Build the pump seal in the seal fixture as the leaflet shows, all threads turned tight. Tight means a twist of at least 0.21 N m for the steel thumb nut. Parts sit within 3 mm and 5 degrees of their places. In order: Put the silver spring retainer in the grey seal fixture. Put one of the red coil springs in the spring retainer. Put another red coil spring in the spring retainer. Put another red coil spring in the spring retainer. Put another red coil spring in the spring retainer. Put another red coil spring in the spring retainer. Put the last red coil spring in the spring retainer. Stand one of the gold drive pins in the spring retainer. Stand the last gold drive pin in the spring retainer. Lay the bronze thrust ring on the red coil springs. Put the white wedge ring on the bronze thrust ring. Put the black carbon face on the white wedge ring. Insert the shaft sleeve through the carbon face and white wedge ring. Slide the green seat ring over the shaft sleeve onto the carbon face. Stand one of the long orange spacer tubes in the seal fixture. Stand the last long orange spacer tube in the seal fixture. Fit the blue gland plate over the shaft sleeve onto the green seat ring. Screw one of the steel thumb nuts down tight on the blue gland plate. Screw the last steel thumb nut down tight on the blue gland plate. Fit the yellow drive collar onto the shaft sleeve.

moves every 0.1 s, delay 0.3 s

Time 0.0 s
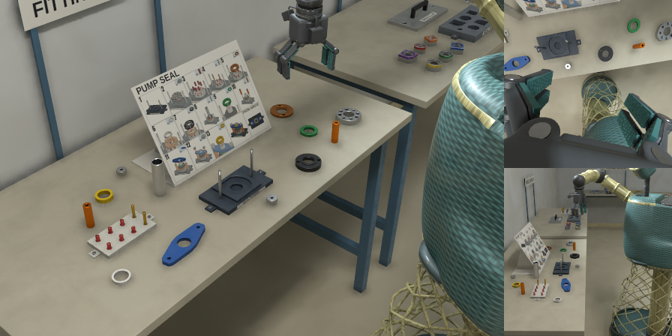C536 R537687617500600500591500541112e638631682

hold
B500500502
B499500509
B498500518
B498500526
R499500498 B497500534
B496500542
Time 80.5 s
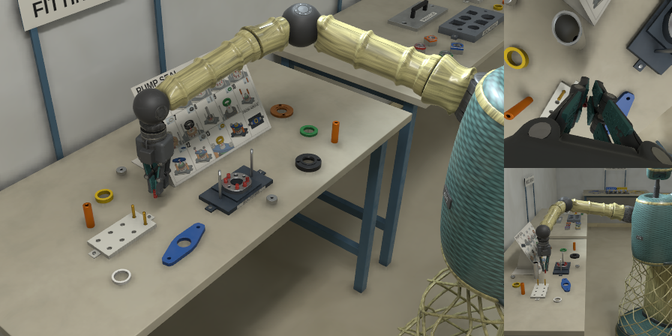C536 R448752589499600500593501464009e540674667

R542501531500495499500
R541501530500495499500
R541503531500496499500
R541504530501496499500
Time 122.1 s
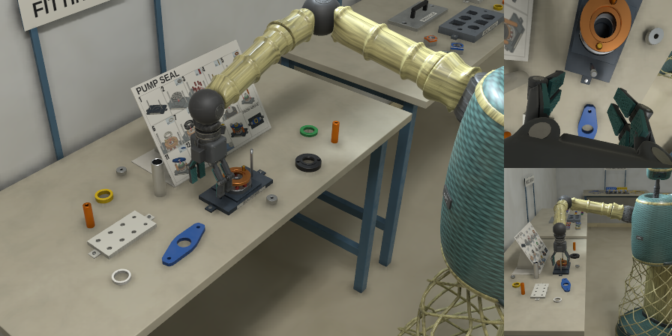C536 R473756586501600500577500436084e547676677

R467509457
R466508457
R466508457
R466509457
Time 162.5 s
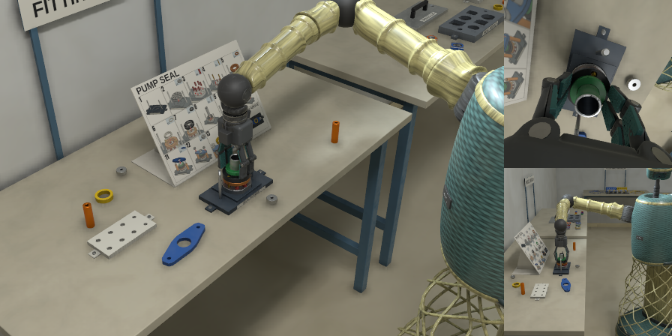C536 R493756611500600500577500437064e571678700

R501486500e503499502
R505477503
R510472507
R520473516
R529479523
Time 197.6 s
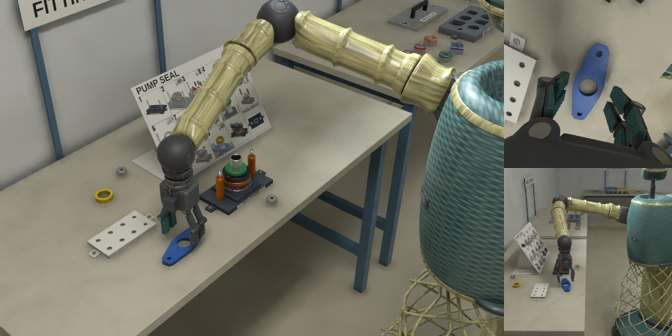C536 R461766555501600501588500452072e520669652

hold
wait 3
R501504500
R501508501e500508504
R500511501499500500500e499510503
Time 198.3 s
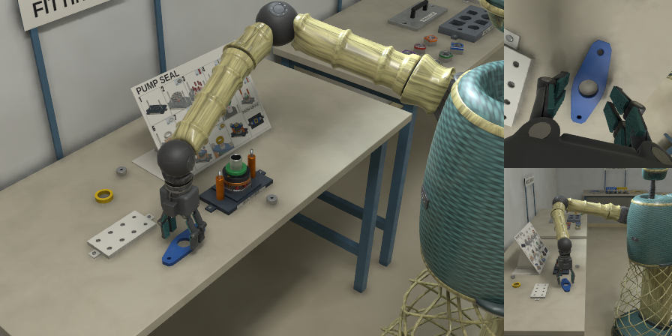C536 R461769555501600500588500452072e519670651

R500511501
R501508500
R501505499
hold
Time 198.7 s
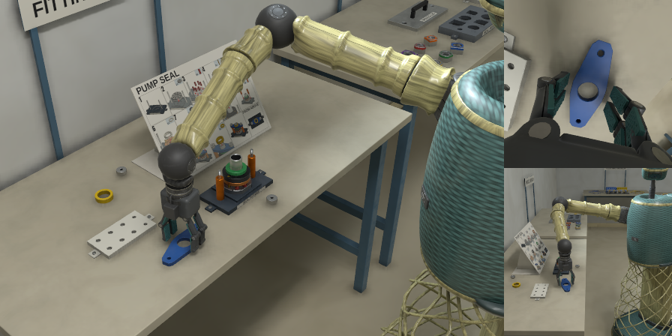C536 R461772556501600500588499452072e519673652

hold
hold
R500499500500500500481
hold
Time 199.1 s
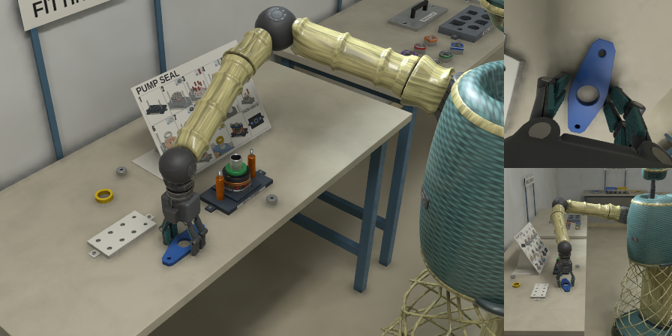C536 R461774555501600499588499452072e519674652

hold
hold
hold
hold
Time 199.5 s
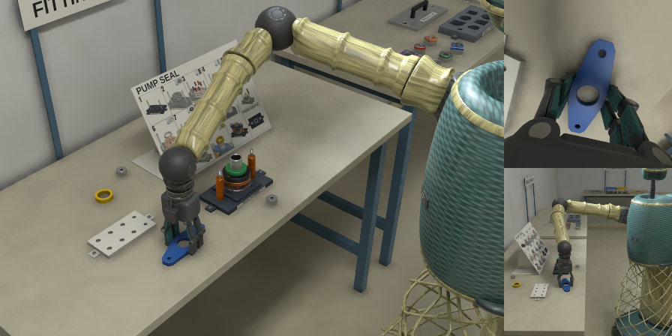C536 R461774555501600499588499452059e519674652

R500493499500500500490
R501485500
R502471503
R505459506
R509453514500502501500
R513454522500503500500
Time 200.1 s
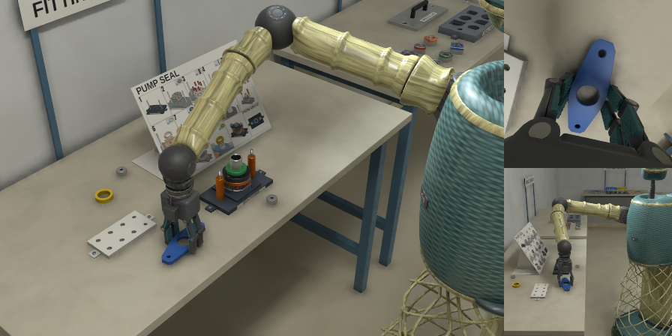C536 R461770556501600499588499452059e520671653

R517459530500503500500
R520466536500503500500
R523474540501504499500e530493538
R524480542501505499500e532497539
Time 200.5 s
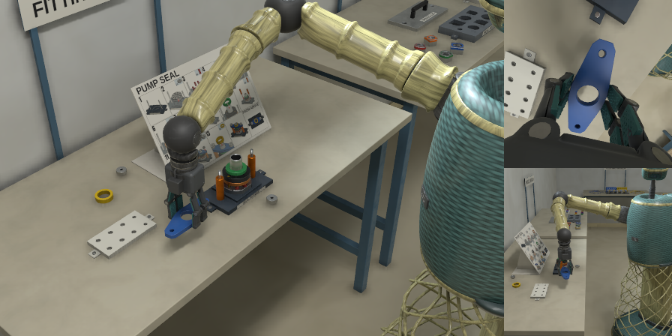C536 R466752563500600499587500450059e529661664

R525485544500505500500
R526487546500504500500
R527490546501504500500
R526492545501505499500
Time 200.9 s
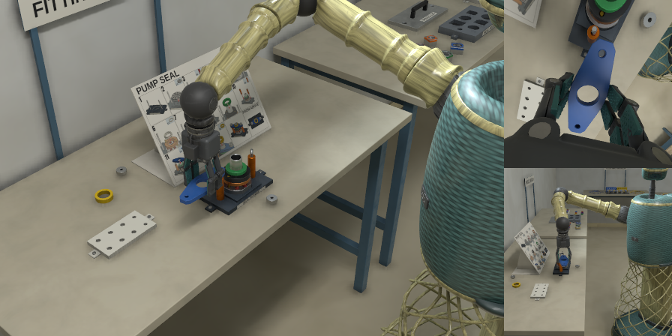C536 R474742579500600500584500445059e539659677

R523495540500505499500
R520499535500504500500
R516504527501503500500
R511509518
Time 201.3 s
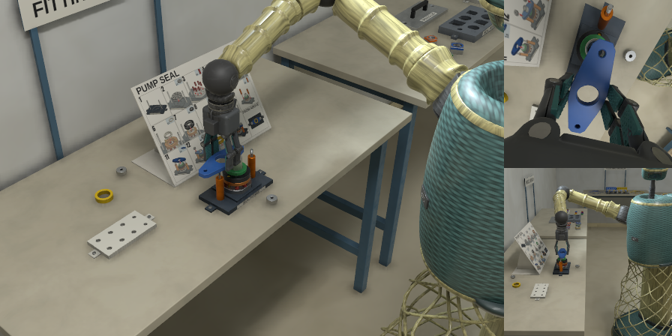C536 R487738601500600500579500439059e560661697

R505509508
R502507501
R501503499
hold
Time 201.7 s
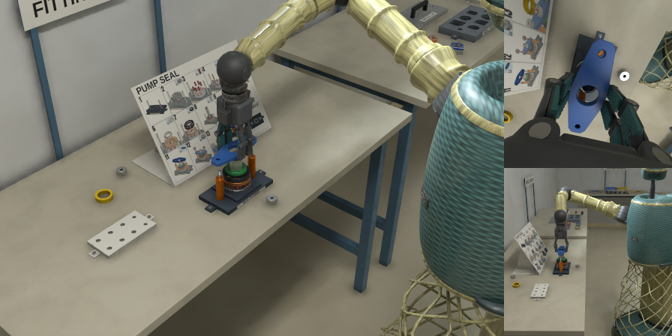C536 R492741611499600500577500436059e567664703

hold
hold
hold
hold
R500499499500501500500
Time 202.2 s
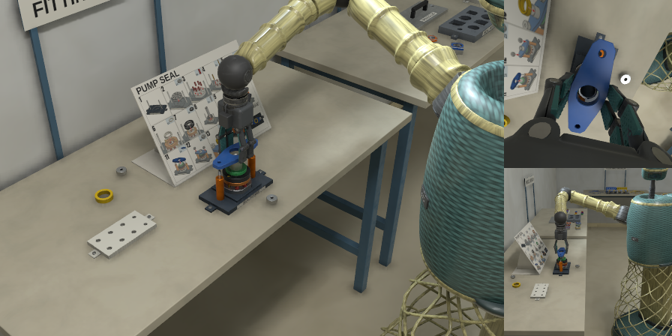C536 R493743612500600500577500436059e568664703

R500500499
R500502499
R501502499501500500500
R501502499
R500502499
R500503499e499506501
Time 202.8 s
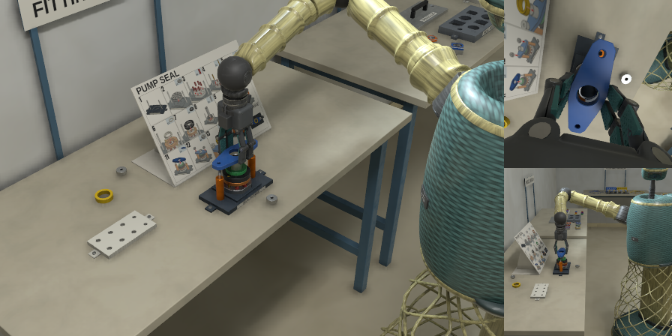C536 R493745612500600500577500436059e567665703

R501503499e500506502
R501503500e500503501
R500503499e500501501
R500503499e499501500
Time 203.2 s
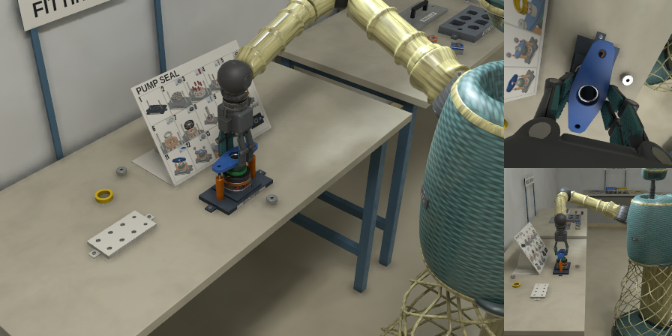C536 R493747612500600501577501436059e566666703

R500503499e499502500
R500502499e500502501
R500502499
R500502499
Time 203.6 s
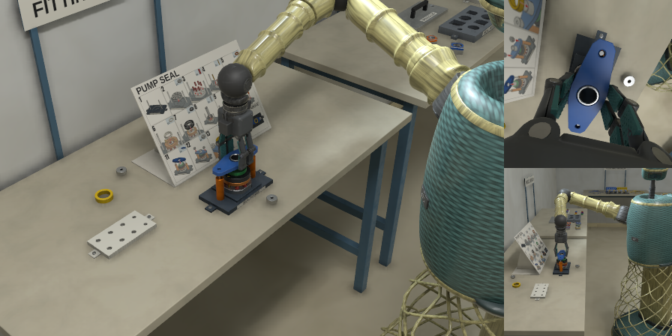C536 R493749612500600501577501436059e566667703

R500503499
R500504500
R500505500
R500502499
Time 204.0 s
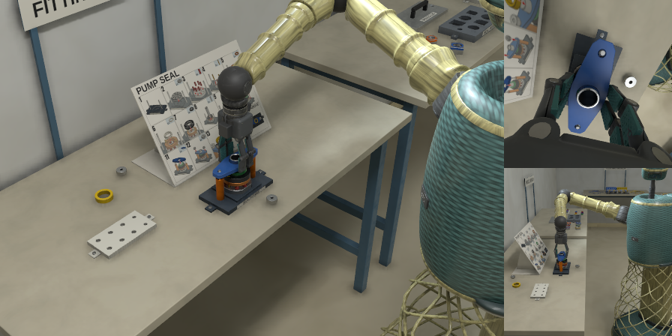C536 R493751611500600500577501436059e566668703

R500500499
hold
hold
R500498499500500500500
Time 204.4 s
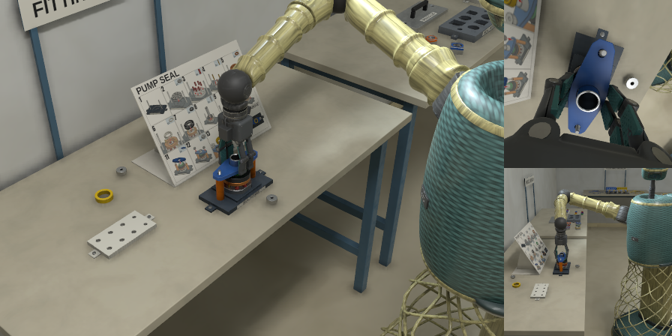C536 R493753612500600501577501436059e565668703

hold
hold
hold
R500500500500500500510
R500500500500500500507
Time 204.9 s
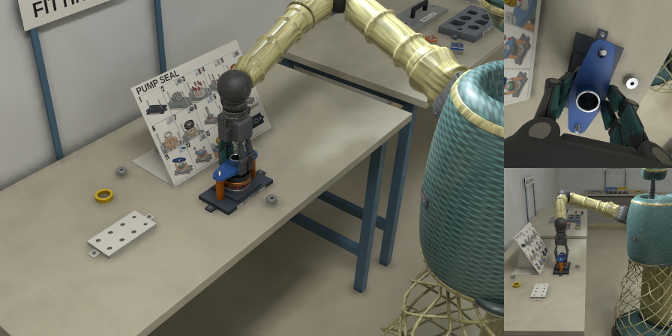C536 R493753611500600501577500436059e565669703

hold
hold
hold
hold
R501493499500500501500
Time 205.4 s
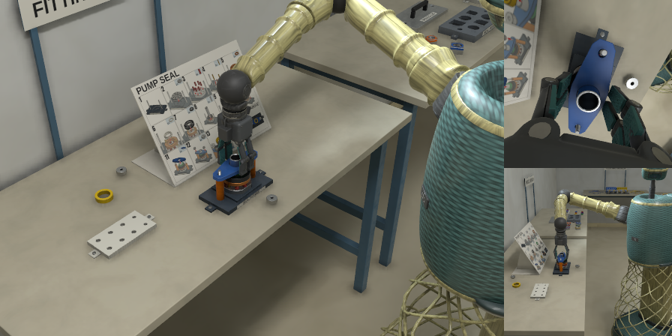C536 R492753612501600501577500436066e565669703

R501485499500499501500
R506477497500490500500
R511474494500479500500
R516478491500467500500
R520486489500459499500
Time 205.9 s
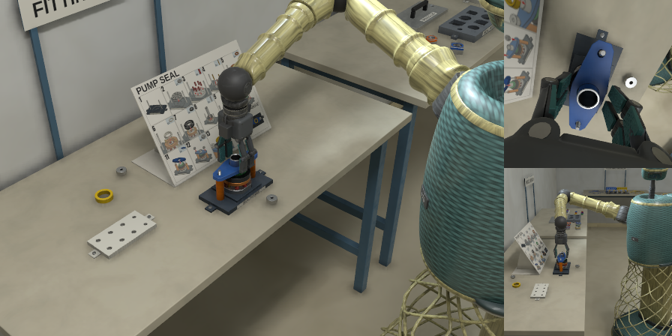C536 R493749611500600501578501438066e566667703

R521493488500456499500e503504503
R521497488500455499500
R522501488500455499500
R522505487500455499500
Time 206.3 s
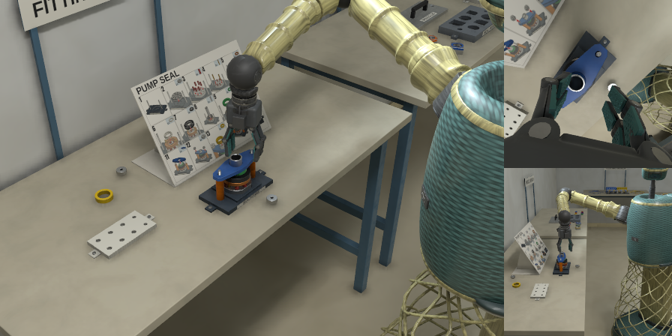C536 R500741608499600501598501478066e569665704

R521514488500456500500
R520525489499458500500e497514501
R516536492500467499500e493519501
R511541494500476499500e491517499
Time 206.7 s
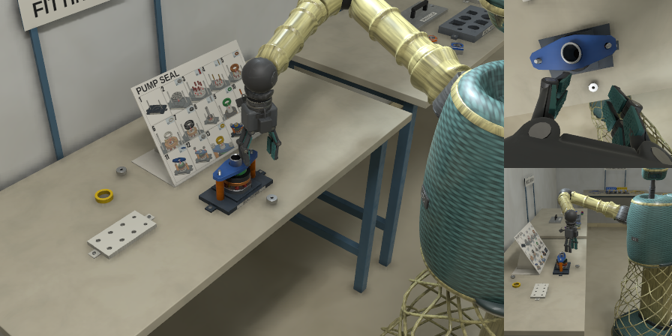C536 R510742602499600501585500553066e569667705

R507537496500486500500
R503528498500494500500
R502520499
R500513499
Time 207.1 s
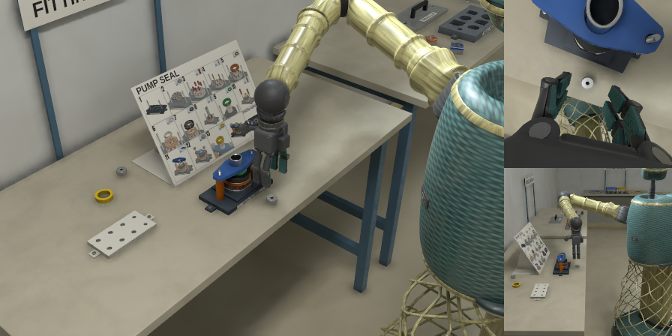C536 R516756599500600500555500584066e567673705

R500507499500500500500
hold
hold
R500499500
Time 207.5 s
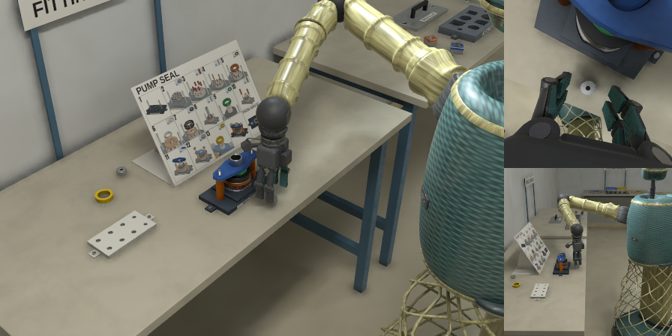C536 R517766599500600500550500587066e564677704

hold
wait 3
R500504499500500500477
R501508499
R501511500
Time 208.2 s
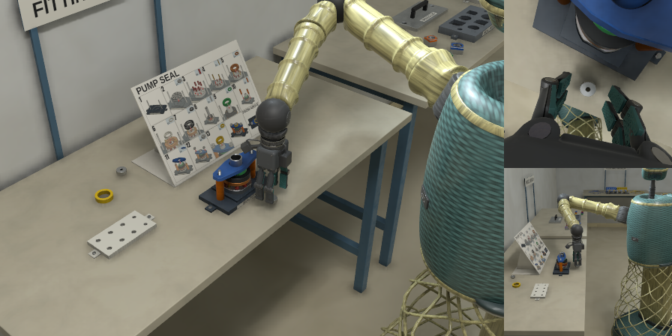C536 R517766599500600500550500587066e564677705

R501511500
R501508500
R500505500
R500502499
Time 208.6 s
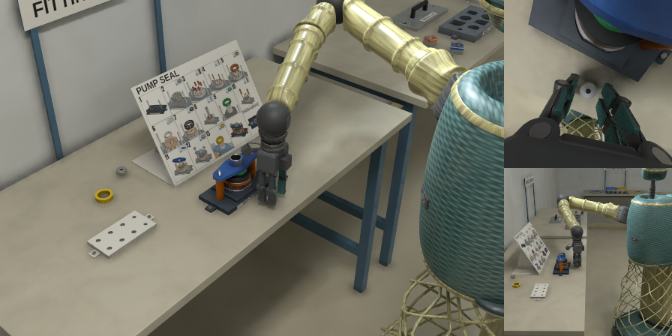C536 R517770599500600500550500587043e563678704

hold
hold
hold
R500500500499500501479
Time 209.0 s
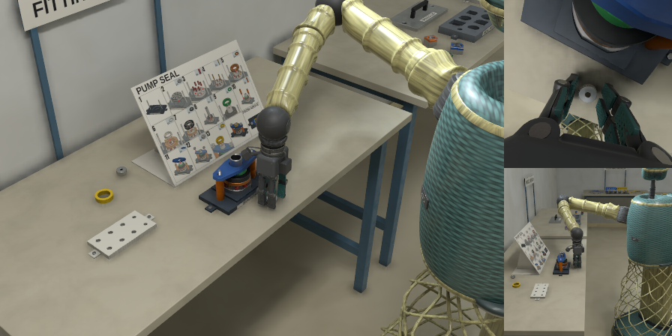C536 R517772599500600500550500587043e563679704

hold
R501499500500500500500
hold
hold
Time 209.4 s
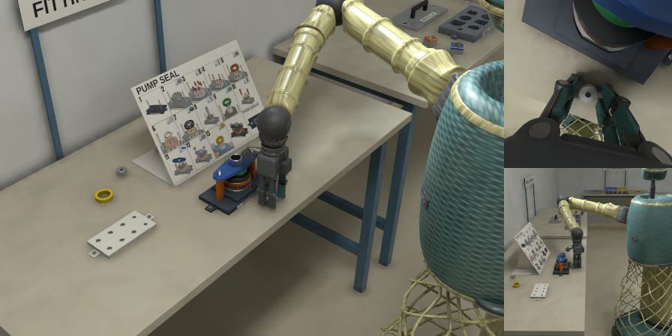C536 R517772599500600499550501587033e563679704

R500500499500500500492
hold
hold
hold
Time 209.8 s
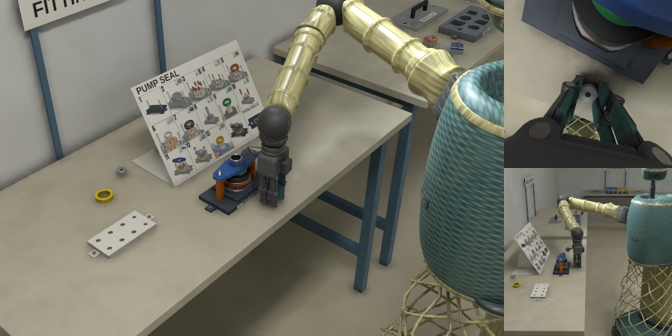C536 R517772599500600499550501587027e563679704

R500493500
R499484500500499500500
R499472502500497500500e508492503
R497461505501494500500e512490506
R493454512500487500500
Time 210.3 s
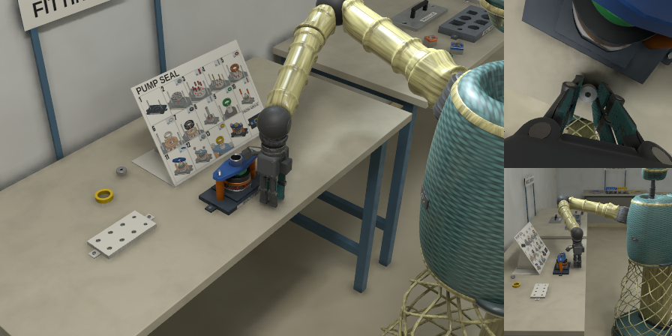C536 R517771599500600499550501587027e564678705

R489454520500480499500
R485462528501472499500
R481471534501466500500
R481479534500465500500
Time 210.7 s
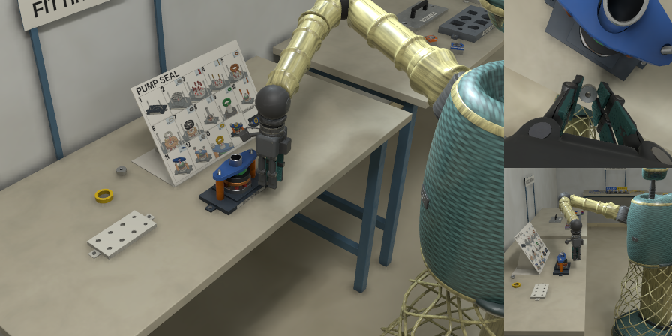C536 R516755602499600499540501592027e570674707

R482486532500467500500
R486495525501474500500
R490503517501481500500
R494507509501490500500
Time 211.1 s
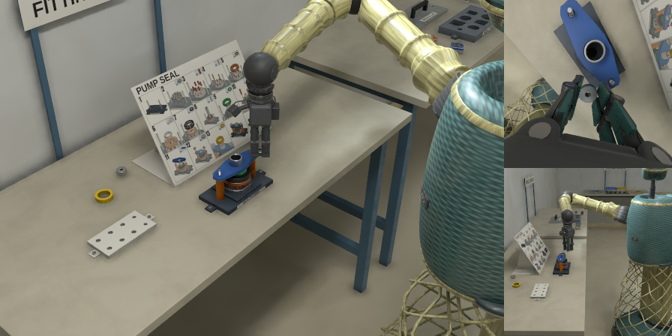C536 R507741617500600499487501599027e581674713

R498508503
R500505499
R500501499500500501500
Re501504501
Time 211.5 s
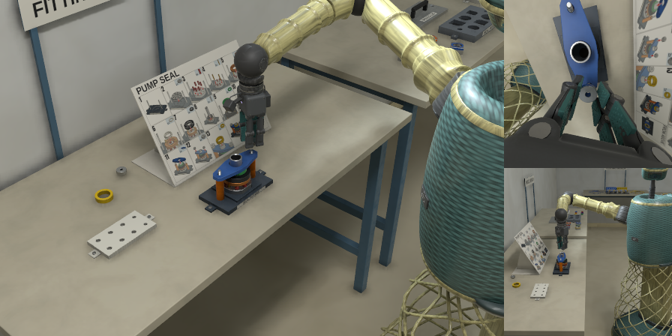C536 R503742624501600500464501593027e582675714

hold
R501500499
hold
hold
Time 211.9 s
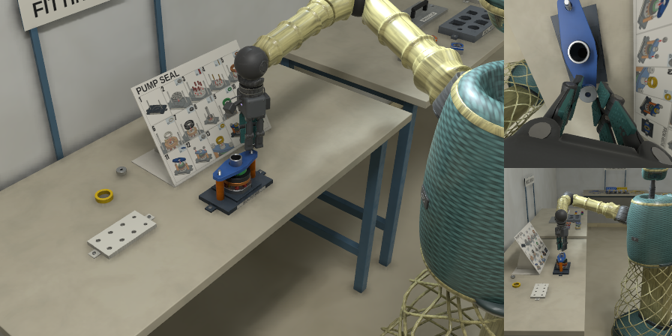C536 R503743624500600500464500593027e582676714

hold
hold
R500501500
R500503499500499499500
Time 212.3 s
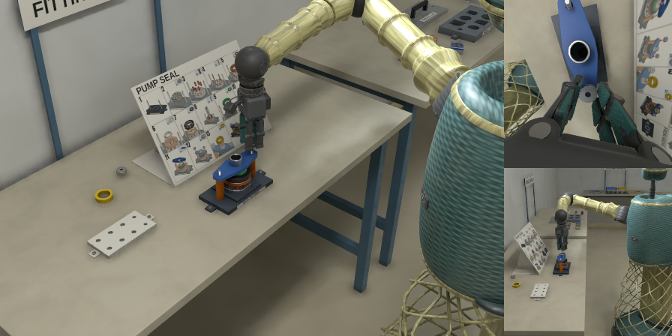C536 R503743624500600500464500593027e582676714

R500504499
R500504499
R500504500
R501504500
R501504499
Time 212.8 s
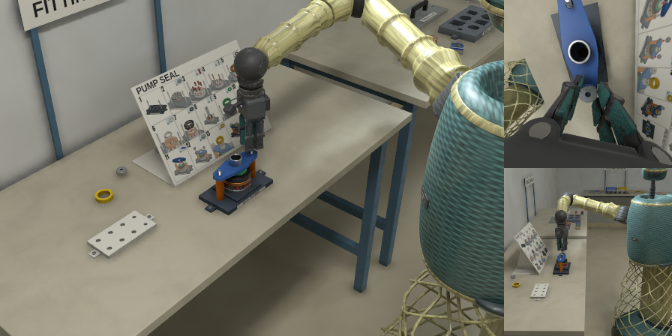C536 R503744624501600500463501593027e582676714

R500504499
R500503499
hold
hold
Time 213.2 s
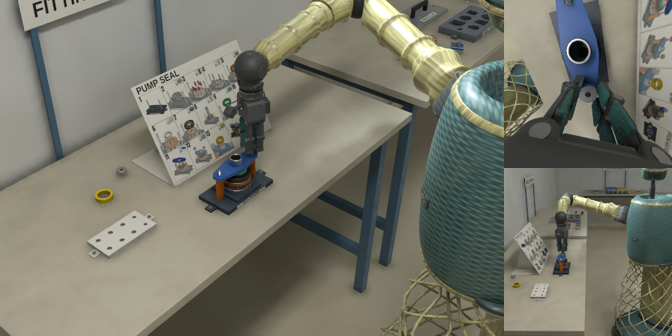C536 R503747624501600500463501593027e581677714

R500502499500504500500
R500502499500511500500
R500502499500527500500
R500502499501542500500
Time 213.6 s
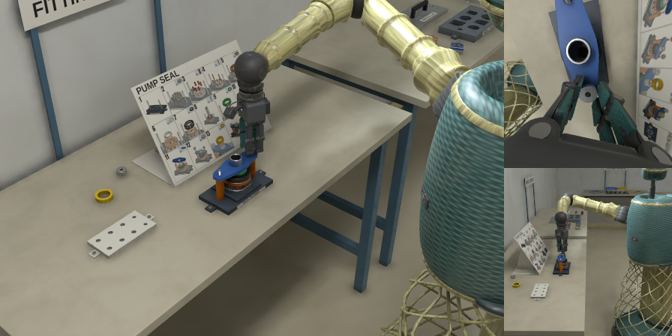C536 R503747624501600500464501593027e581677714

R500502499501549500500
R500502499500551500500e499500499
R500502499500552500500
R500502499501552500500
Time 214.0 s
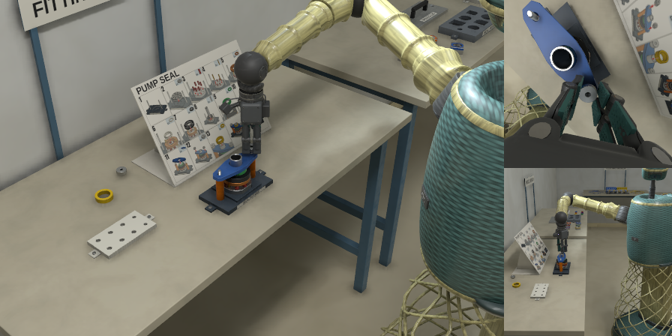C536 R503747624501600500520500598027e581676714

R500502499501551499500e499499500
R500502499500551500500
R500502499500551500500
R500502499500551499500
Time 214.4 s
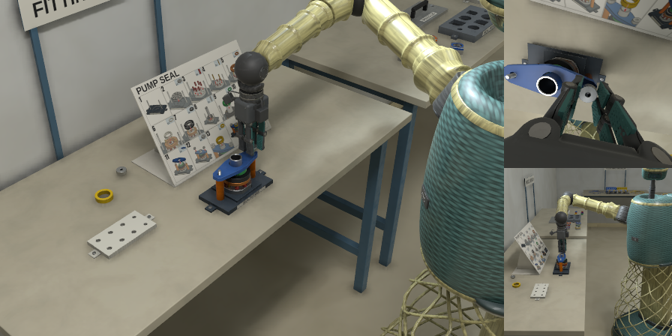C536 R503747624501600500583500556027e582675714

R500502499500551500500e499500499
R500502499501551500500
R500502499500551499500
R500502499500551500500
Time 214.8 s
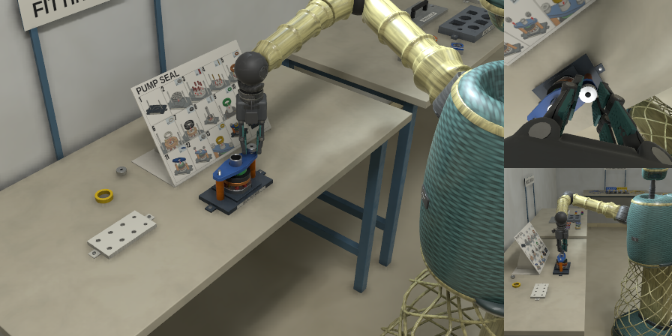C536 R503747624500600500598500482027e582674714

R500502499501551500500e498500499
R500502499500552499500
R500502499500551500500
R500502499501551500500
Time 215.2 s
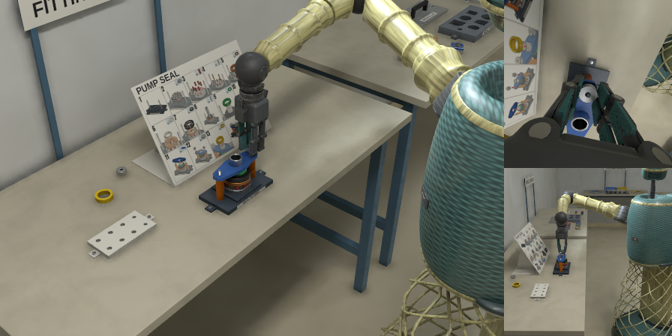C536 R503747624500600500559500419027e581673713

R500502499500551500500
R500502499500551500500e499500499
R500502499501551500500
R500502499501551500500
